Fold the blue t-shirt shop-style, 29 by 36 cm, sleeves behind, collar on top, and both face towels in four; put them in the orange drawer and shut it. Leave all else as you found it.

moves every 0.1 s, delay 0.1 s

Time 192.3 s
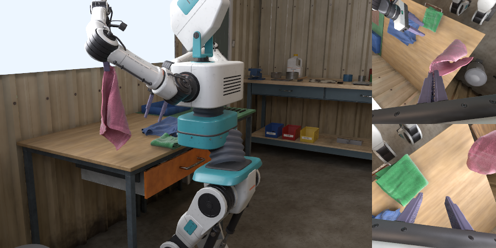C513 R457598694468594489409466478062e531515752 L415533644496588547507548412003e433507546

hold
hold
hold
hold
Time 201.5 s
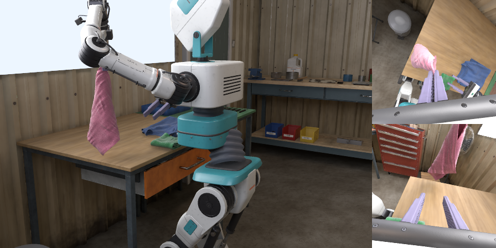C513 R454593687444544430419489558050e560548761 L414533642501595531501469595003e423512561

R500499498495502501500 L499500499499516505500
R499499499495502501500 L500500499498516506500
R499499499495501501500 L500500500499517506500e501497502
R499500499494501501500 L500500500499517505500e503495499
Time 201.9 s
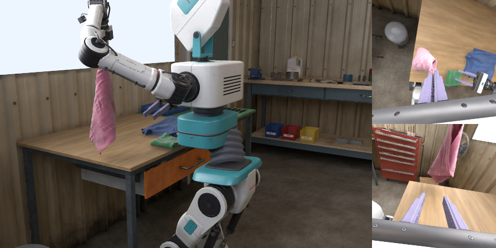C513 R454592686442537428421493560050e562551761 L414533642500596529528472592003e423512562

R499500499494501501500 L500500499499516505500e503494500
R499499499495501501500 L500500500499516506500
R500499498495502501500 L500499500499516506500
R500499498495502501500 L500500500499516505500
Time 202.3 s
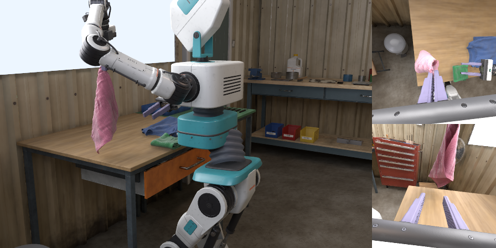C513 R453592685439530426422497563050e563554761 L414533642499596527552477583003e423511562

R499499499495501501500 L500500500499516505500
R499500499495501501500 L499500499499515505500e501498501
L499500500499509503500
L500500500
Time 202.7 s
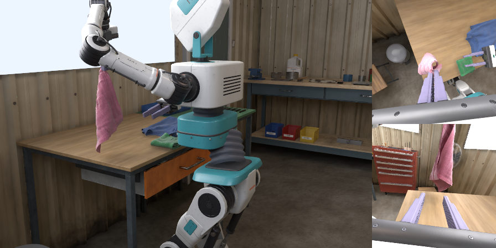C513 R453592685438525425423500564050e563557760 L414533642499597526569482570003e423511563

hold
hold
hold
hold
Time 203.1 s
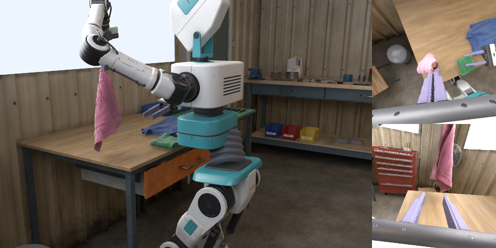C513 R453592685438525426423500564050e563557760 L414533642499597526569482570003e423511563

hold
hold
hold
hold
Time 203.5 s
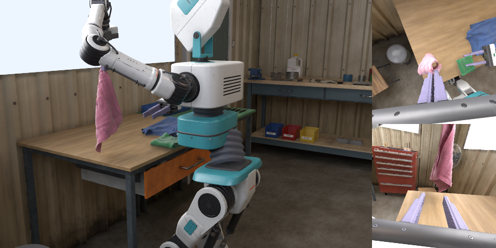C513 R453592685438525426423500564050e563557760 L414533642499597526569482571003e423511563

hold
hold
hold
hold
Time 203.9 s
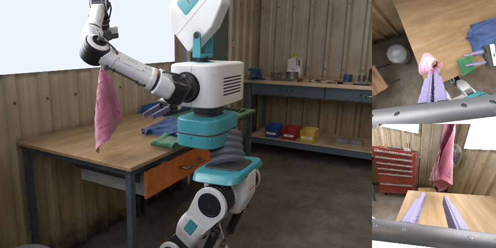C513 R453592685438525426423500564050e563557760 L414533641499597526569482571003e423511563

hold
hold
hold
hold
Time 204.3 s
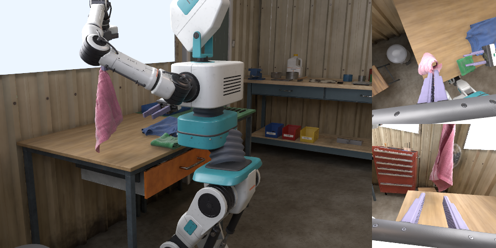C513 R453592685438525426423500564050e563557760 L414533641499597526569482571003e423511563

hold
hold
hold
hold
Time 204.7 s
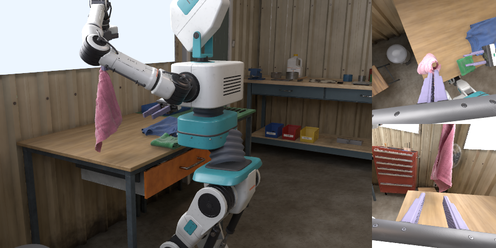C513 R453592685438525426423500564050e563557760 L414533642499597526569482571003e423511563

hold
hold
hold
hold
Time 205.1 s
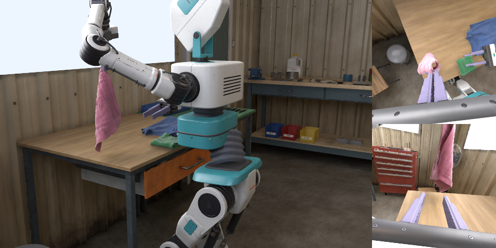C513 R453592685438525426423500564050e563557760 L414533642499597526569482571003e423511563

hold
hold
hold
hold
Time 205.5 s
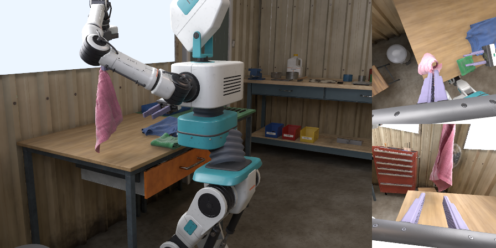C513 R453592685438525426423500564050e563557760 L414533642499597526569482571003e423511563

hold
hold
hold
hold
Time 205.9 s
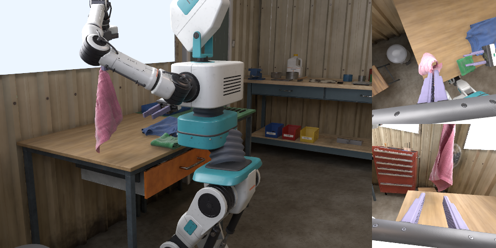C513 R453592685438525426423500564050e563557760 L414533642499597526569482571003e423511563

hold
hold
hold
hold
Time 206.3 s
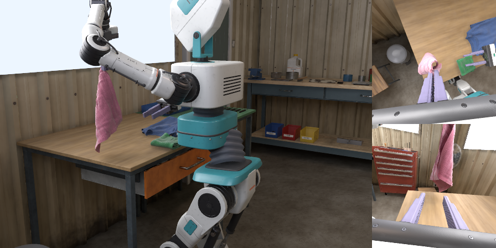C513 R453592685438525426423500564050e563557760 L414533642499597526569482571003e423511563

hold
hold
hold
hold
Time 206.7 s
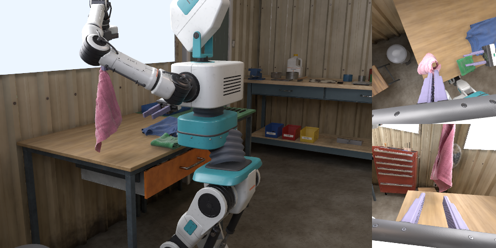C513 R453592685438525426423500564050e563557760 L414533642499597526569482571003e423511563

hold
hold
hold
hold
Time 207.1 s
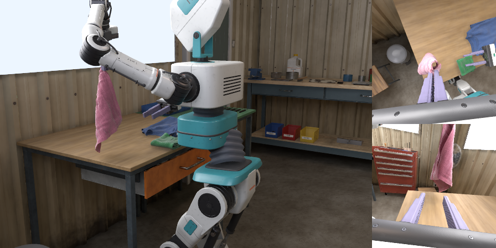C513 R453592685438525426423500564050e563557760 L414533642499597526569482571003e423511563

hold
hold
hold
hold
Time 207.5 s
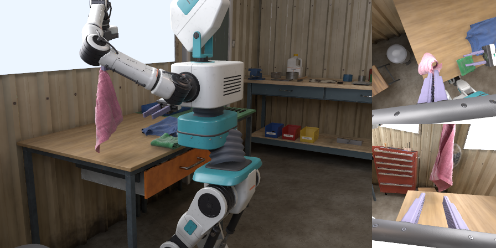C513 R453592685438525426423500564050e563557760 L414533642499597526569482571003e423511563

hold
R486497489499497500497e477500502
R471495477499494500500
R466495473499494500500
R467494473499494501500
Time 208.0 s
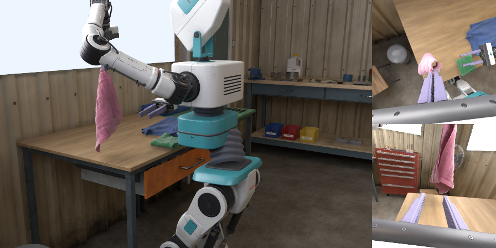C513 R445590678443524421419501559050e548558761 L414533642498597526569482571003e423510563

R468493473499494501500 L501499500
R469494474499494501500
R477498479
R487502484
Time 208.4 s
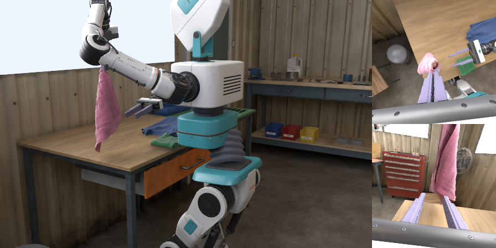C513 R431588667450522416414500551050e530560757 L414533641498597526569482571003e423510563

R492504487500501500495
R493505487
R492504486
R492503485e486498495
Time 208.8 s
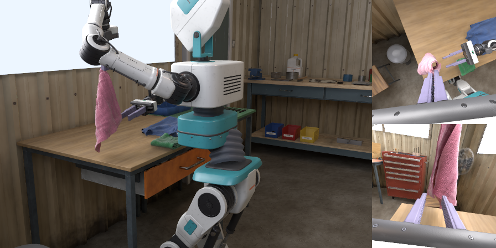C513 R427590661450522416414501551042e524562754 L414533642498597526569482571003e423510563

R492504486
R492504488
R495502493
hold
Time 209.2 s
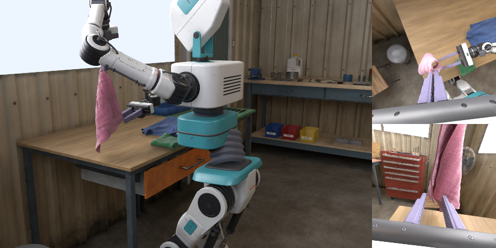C513 R424591655450522416414500552042e519562752 L414533641499597526569482571003e423511563

hold
R500500500
hold
hold
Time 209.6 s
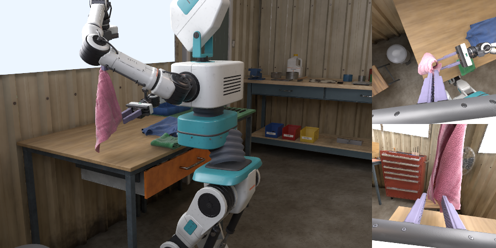C513 R424591655450522416414500552042e519562752 L414533642499597526569482571003e423511563

hold
hold
hold
hold
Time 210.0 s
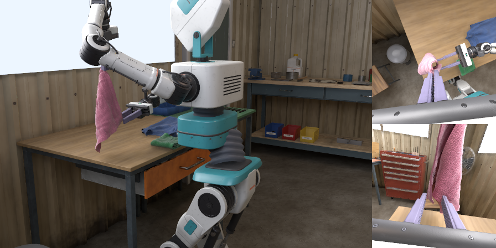C513 R424591655450522416414500552042e519562752 L414533641499597526569482571003e423511563

hold
hold
hold
hold
hold
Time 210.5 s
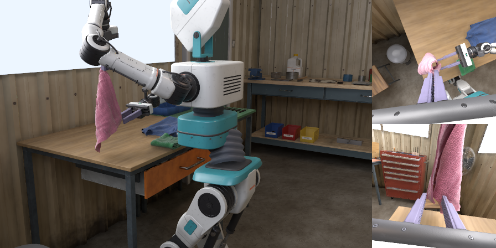C513 R424591655450522416414500552042e519562752 L414533641499597526569482571003e423511563

hold
hold
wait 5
R500500499500500500489
R500500498500499500479
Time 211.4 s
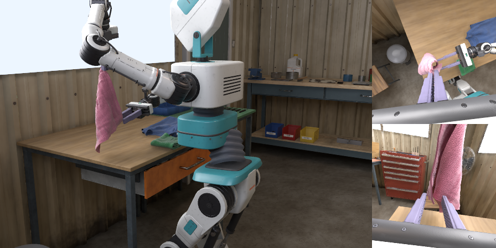C513 R424591655450522416414500552042e519562752 L414533641499597526569482571003e423511563

R500500498
R499500499501500500468
R499501499
hold
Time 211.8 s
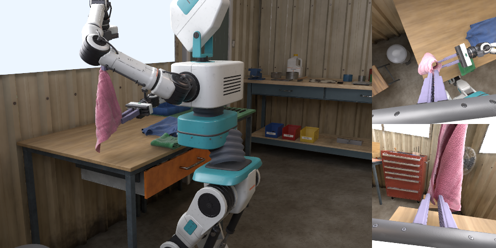C513 R423591654450522416414500551010e518561752 L414533642499597526569482571003e423511563

R500501499
R500500499500500500495
R500500500500500500495
hold
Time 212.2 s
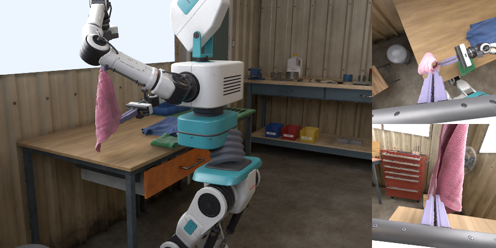C513 R423591653450522416414500551004e518561752 L414533641499597526569482571003e423511563

hold
R500500500
hold
hold
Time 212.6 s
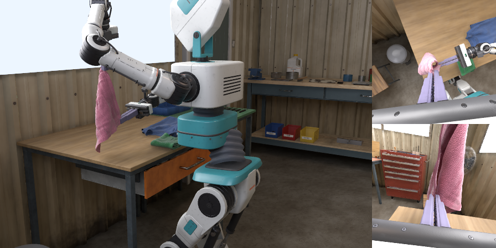C513 R423591654450522416414500551004e518561752 L414533641499597526569482571003e423511563

hold
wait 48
R504496502503500499500 L502503497501495497500
R508492504507500498500 L503505494502489493500
R510491505509500497500 L503506492503486492500
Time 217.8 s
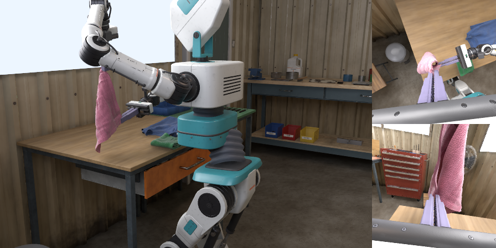C513 R425590654450527418414499551004e518555753 L415534640501596527562478576003e423512561

R510492505509500497500 L503507493503486492500
R509491506509501497500 L504507493503486492500
R509491506508501497500 L504506493503486492500
R509491505508500497500 L504506493503486492500
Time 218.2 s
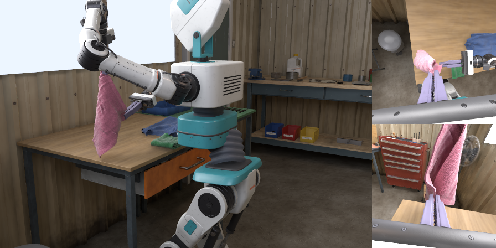C513 R429586657451540423415496552004e519537754 L416537637506594533541468586003e424516554

R510492505509500497500 L504506493503486491500
R510492505509500497500 L503506493503486491500
R509491505509500497500 L503506493502486492500
R509491505509500497500 L504507494502486492500
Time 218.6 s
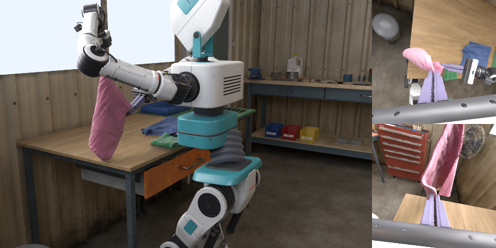C513 R433582659453552429415493551004e521520750 L418540634510592538517461590003e425520548

R509492506508500497500 L504507493503486492500
R509492506508501497500 L503506493503486492500
R510491505509501497500 L504506493503487491500
R512490503510501496500 L505508492503487490500
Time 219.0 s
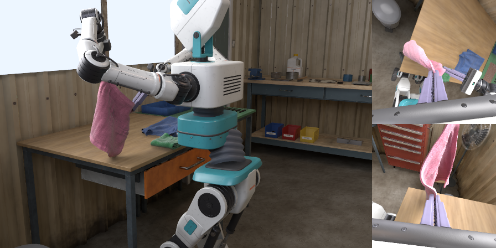C513 R438578662454563437415490551004e525506745 L419543631513588545492456589003e427524541

R513490502510501496500 L506510491502488489500
R514490502511501496500 L508510491502488488500
R515490502511502496500 L508510491503488487500
R515490502511502496500 L508510490503488487500
